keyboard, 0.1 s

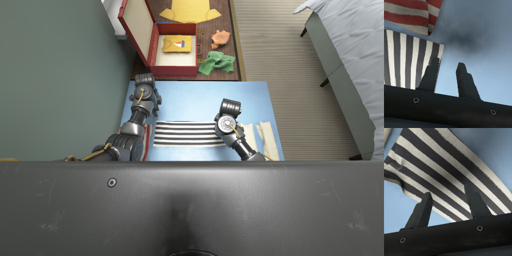R 150 755 325, 0 100 -1, -55 -1 -83, 54. L -193 746 427, 3 99 -13, 2 13 99, 30. Base. Head 0 66. Camera 1617, 0 91 41, 100 0 0

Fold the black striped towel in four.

R> a9 f1 e4 z6
